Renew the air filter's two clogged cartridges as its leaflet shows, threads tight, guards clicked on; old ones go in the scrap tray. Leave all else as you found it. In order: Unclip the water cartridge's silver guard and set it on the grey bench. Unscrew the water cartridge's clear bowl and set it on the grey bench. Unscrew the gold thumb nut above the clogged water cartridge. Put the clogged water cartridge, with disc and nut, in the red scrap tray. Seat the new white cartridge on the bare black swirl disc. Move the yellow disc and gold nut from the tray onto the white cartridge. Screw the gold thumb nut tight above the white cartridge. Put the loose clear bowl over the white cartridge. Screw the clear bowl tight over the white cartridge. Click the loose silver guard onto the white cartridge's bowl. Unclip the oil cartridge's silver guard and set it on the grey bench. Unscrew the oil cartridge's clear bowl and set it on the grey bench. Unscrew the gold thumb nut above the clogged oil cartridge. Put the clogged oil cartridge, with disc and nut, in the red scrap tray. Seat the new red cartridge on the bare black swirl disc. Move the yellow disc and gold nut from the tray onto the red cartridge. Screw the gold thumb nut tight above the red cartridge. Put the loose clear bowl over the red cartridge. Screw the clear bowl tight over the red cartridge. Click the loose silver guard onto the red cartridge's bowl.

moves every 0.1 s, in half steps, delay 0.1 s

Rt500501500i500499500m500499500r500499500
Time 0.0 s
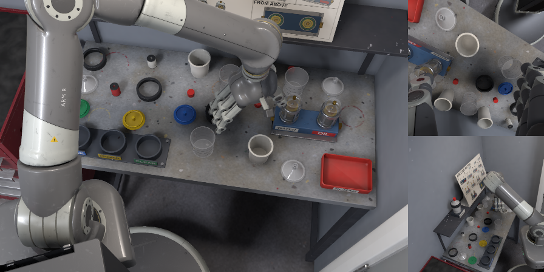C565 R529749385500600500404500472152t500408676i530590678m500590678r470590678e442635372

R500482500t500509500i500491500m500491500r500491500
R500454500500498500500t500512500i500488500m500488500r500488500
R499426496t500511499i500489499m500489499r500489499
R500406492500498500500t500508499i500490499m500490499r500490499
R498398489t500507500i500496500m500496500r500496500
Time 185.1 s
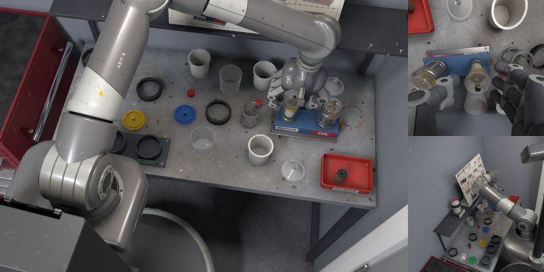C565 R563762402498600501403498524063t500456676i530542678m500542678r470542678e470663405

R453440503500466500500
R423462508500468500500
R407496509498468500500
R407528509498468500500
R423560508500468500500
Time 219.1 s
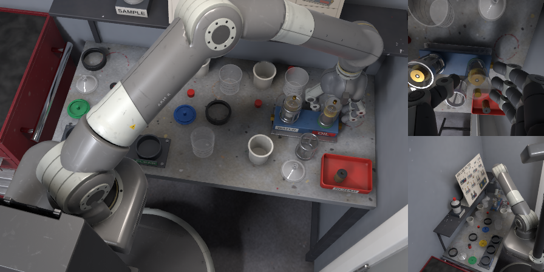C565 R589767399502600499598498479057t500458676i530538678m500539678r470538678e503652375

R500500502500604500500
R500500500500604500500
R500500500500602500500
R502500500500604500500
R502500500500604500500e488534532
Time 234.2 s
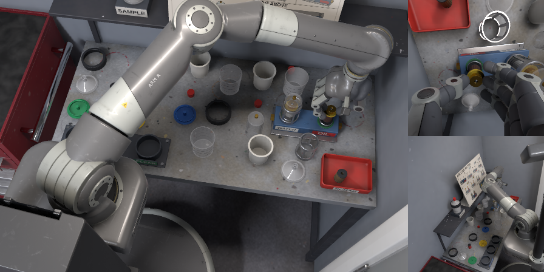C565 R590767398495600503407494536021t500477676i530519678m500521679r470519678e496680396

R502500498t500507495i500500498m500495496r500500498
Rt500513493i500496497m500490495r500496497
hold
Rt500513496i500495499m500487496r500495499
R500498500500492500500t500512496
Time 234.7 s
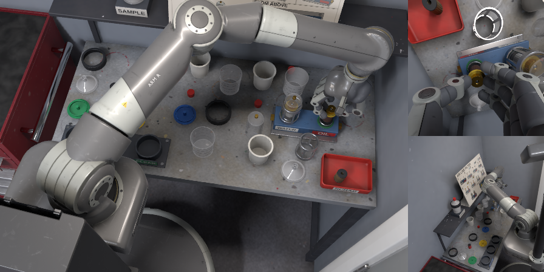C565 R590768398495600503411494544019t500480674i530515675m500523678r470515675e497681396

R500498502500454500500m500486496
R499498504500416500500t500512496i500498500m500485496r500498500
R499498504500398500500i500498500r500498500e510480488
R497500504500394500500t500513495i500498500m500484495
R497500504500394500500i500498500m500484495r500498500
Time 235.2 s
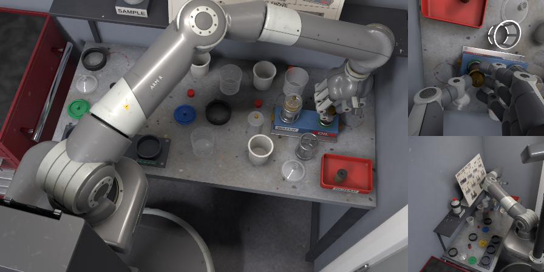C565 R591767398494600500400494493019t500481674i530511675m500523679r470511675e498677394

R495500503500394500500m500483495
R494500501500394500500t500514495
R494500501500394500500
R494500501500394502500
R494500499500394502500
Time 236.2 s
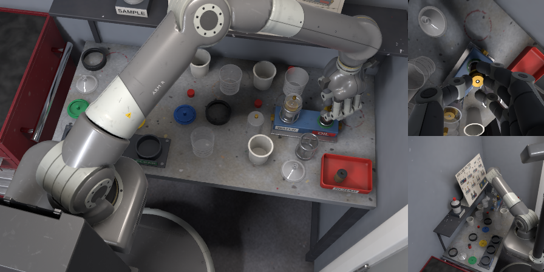C565 R589767400502600495550494413018t500481675i530509675m500523679r470509675e498660386

R495500493500394500500e506468471
R497500493500394500500
R498502491498396500500t500514495i500499500m500480493r500499500
R500500492500396500500
R501500492500394500500
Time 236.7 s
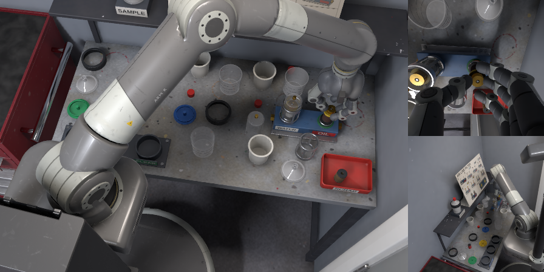C565 R589767399506600499600494496018t500482675i530508675m500523679r470508675e501651377

R501502492500394500500
R503500494500396500500
R503500494500396500500
R505502497500394500500
R505502497500394500500
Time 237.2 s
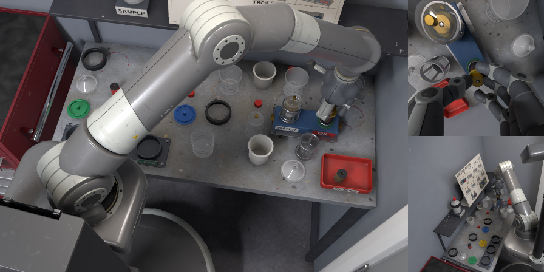C565 R589767398504600505557494582018t500482675i530508675m500524679r470508675e507647364

R504500499500396500500
R504502499500396500500
R504502501500394500500
R504502503500396500500
R502500502500396500500
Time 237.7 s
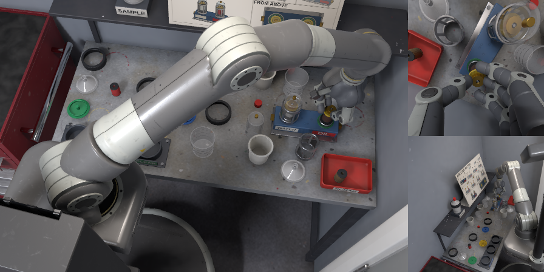C565 R590767398499600506460494591018t500482675i530508675m500524679r470508675e514650354

R501500504500396500500
R501502504500396500500
R499502504500402500500
R497502504500410500500t500513495
R495502503500436500500t500506498m500490497
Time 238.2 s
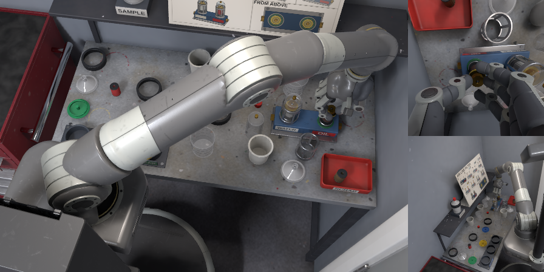C565 R591767398494600502402494517018t500482675i530508675m500523679r470508675e519655350

R494502501500474502500t500499500m500501500e505506493
Rt500499500i500502500m500502500r500502500
R496502501500500500500t500498499i500503500m500503500r500503500
R496502501t500498499i500505500m500504500r500505500
Rt500492500i500513502m500507500r500513502
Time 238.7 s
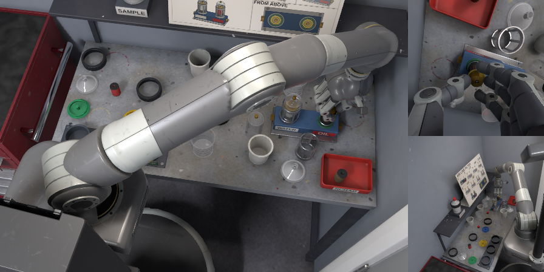C565 R590767398494600500401494488023t500478676i530509675m500525679r470509675e520656348

Rt500491500i500514502m500503499r500514502
Rt500491500i500512502m500500499r500512502
Rt500497500i500507501m500498499r500507501
Rt500501500i500504501r500504501
hold
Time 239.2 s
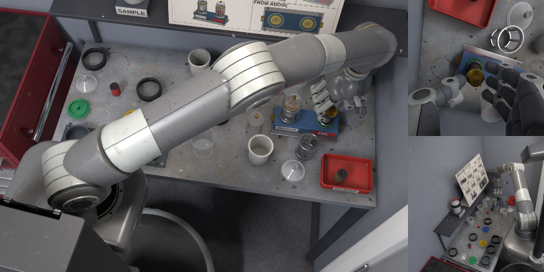C565 R590767399494600500401494488036t500469675i530524677m500529679r470524677e520656348

R500498500500528500500m500499500
R498498498500572500500
R498500498500598500500
R498500498500604500500r500501500
R500498498500604500500
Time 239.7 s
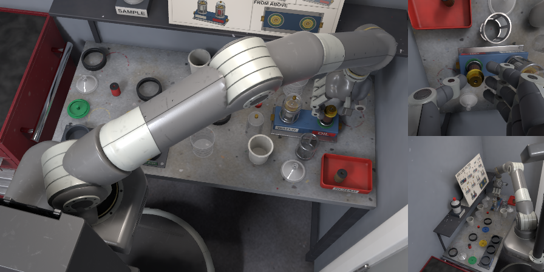C565 R590767398495600503406494533033t500471675i530526678m500528678r470526678e518654350

R498500500500604500500
R498500500500604500500i500501500
R498500500500604500500
R498500498500604500500
R498498500500604500500
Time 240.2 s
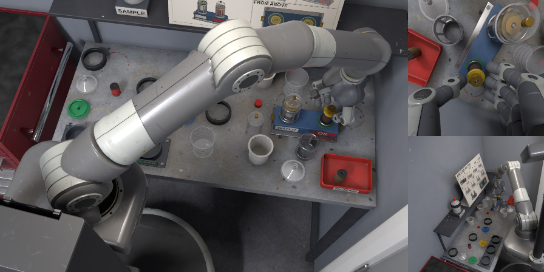C565 R590767398500600506478494597033t500471675i530527678m500527678r470527678e513649355

R498498502500604500500
R498500502500604500500
R498500500500604500500
R498500500500604500500
R498500502500604500500
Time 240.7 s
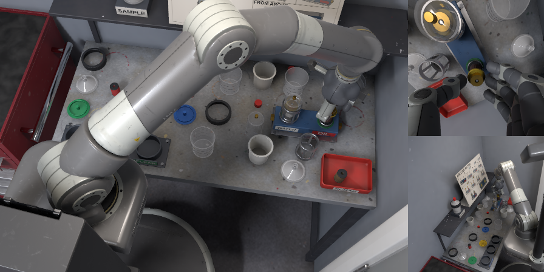C565 R589767398505600504571494570033t500471675i530527678m500527678r470527678e507647365

R499502504500604500500
R499500504500604500500
R500500502498604500500
R500500500498604500500
R502500502500604500500
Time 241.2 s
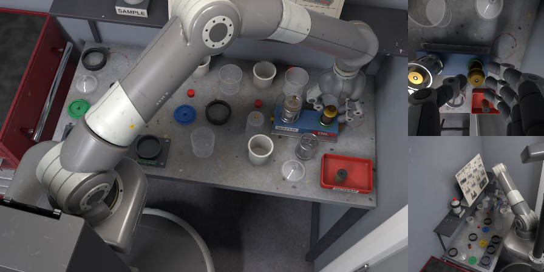C565 R589767398506600498597494478033t500471675i530527678m500527678r470527678e501652377

R500500502500604500500
R502500500500604500500
R502500500500604500500
R502502500500604500500
R502502500500604500500
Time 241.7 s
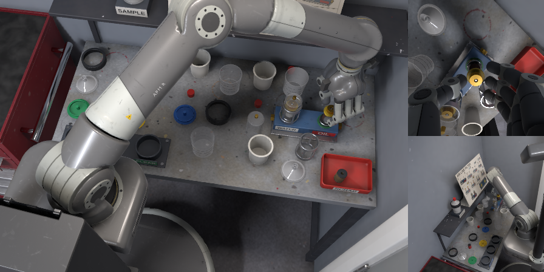C565 R590767399501600494533494406033t500471675i530527678m500527678r470527678e499660385

R502500500500604500500
R500500498498604500500
R500500498500604500500
R500502498500604500500
R502500498500604500500
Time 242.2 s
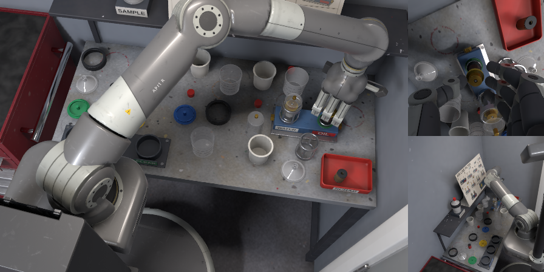C565 R590767399496600496438494422033t500471675i530527678m500527678r470527678e499669390

R502500498500604500500
R500500498500604500500m500498499
R498500498500604500500t500508500i500491500m500490499r500491500
R498502498500604500500t500511500i500489500m500488500r500489500
R500500498500576500500t500508500i500493500m500494500r500493500
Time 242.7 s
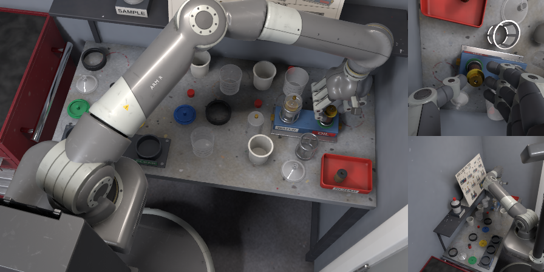C565 R590767398494600502401494511029t500472675i530526678m500525678r470526678e498676394

R502500498500532500500t500500499i500502499m500501499r500502499
Rt500503498i500503499m500498498r500503499
Rt500506497i500500499m500495498r500500499
Rm500495498
Rt500508497i500496499m500493498r500496499
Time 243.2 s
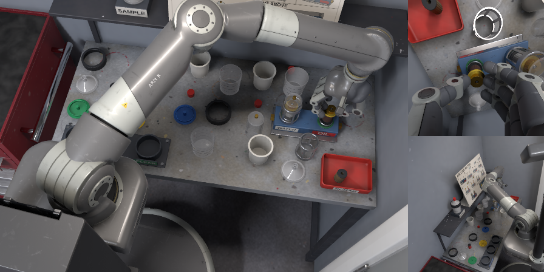C565 R590767398495600503410494544021t500478675i530521677m500523678r470520677e497678395

Rt500507498
R500498500500472500500
R502498502500430500500m500492498
R502498502500402500500t500507498i500499500r500499500e508484487
R499498504500396500500m500491498
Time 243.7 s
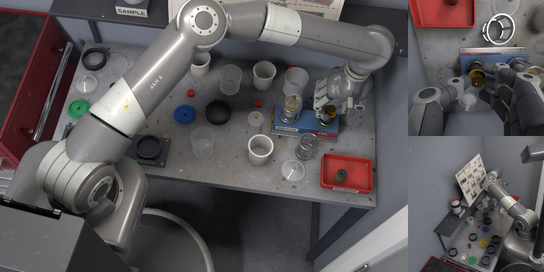C565 R591767398494600501401494510020t500480675i530517676m500523678r470517676e498677394

R497500504500396500500i500499500r500499500
R497498504500396500500i500499500
R495500503500394500500r500499500
R495500503500394500500i500499500
R496498501500396500500t500508497m500491497
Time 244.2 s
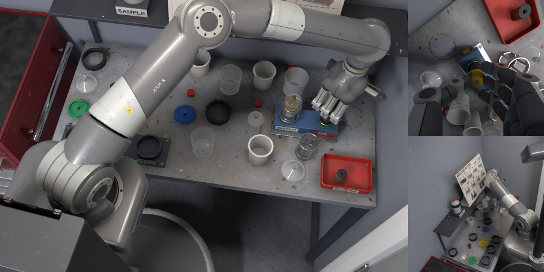C565 R590767399496600496439494421020t500479675i530516676m500523679r470516676e499670391

R494500501500396500500
R494500501500396500500
R494500499500396500500
R494500497500396500500
R493500497500396500500t500507498
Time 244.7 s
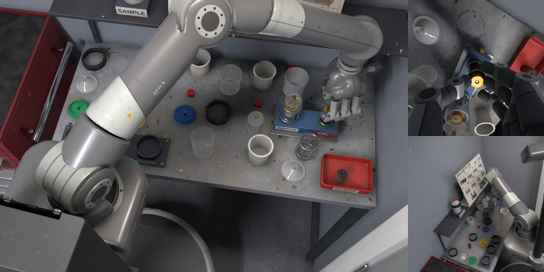C565 R590767399502600494534494406020t500480675i530516676m500523678r470516676e499661386

R495500495500396500500
R495498495500396502500
R495500493500396502500
R497500493500396500500
R497500493500396500500
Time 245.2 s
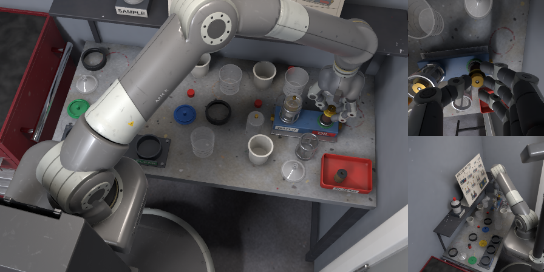C565 R589767399506600498598494479020t500480675i530516676m500523679r470516676e501652378

R499500494500396500500
R499500494500396502500i500499500m500489497r500499500
R501500494500396502500
R503500494500396500500
R503500494500396500500
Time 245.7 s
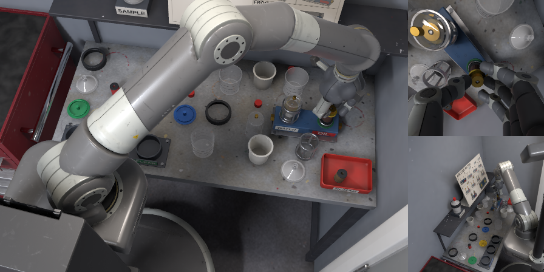C565 R589767398505600503570494571020t500480675i530515676m500524679r470515676e506647366

R503500496500396500500
R503500496500396502500
R502500498500396502500
R504500499500396500500
R504500501500396500500
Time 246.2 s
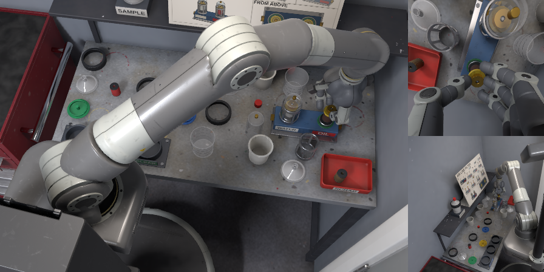C565 R590767398500600506477494597020t500480675i530515676m500524679r470515676e513649355

R502500500500396502500
R502500502500396502500
R502500502500396500500
R500500502500396500500
R499500504500396500500
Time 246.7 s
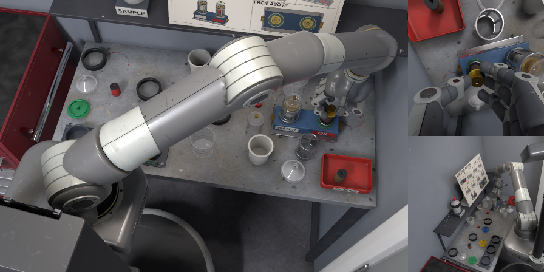C565 R590767398495600502406494533020t500480675i530515676m500523679r470515676e519654349

R498500502500422500500t500503499m500495499
R496500501500466500500t500500499m500501500
Rt500499500i500502500m500502500r500502500
Rt500498500i500503500m500504500r500503500
Rt500497500i500505500m500505500r500505500
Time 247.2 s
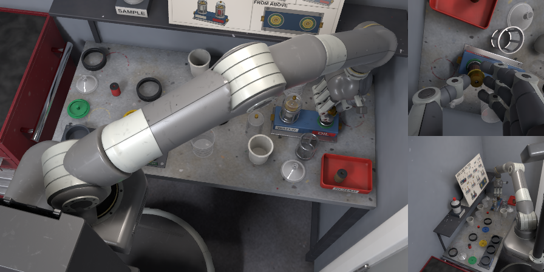C565 R590767398494600500401494488023t500478675i530515676m500524679r470516676e520656348

R498500500t500495500i500508501r500508501
Rt500494500i500508501m500501499r500508501
Rt500495500i500507501r500506501
R500498498500528500500t500497500i500504501r500504501
R500498498500572500500
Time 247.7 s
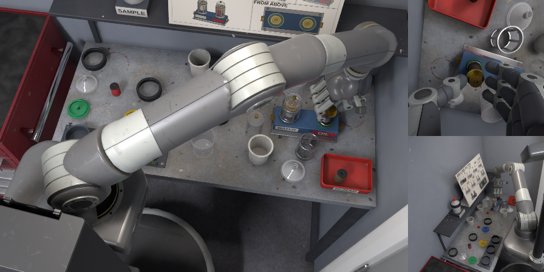C565 R590767398494600500401494491033t500471675i530525677m500527678r470525677e520656348

R498500500500598500500i500501501
R498502500500604500500
R498500500500604500500
R498498498500604500500
R498498498500604500500
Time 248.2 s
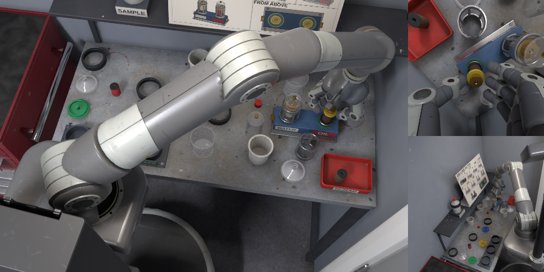C565 R590767398496600505434494575033t500470675i530527678m500527678r470526678e517652351

R498498500500604498500
R498500500500604498500
R496500501500604500500
R498500502500604500500
R498500502500604500500
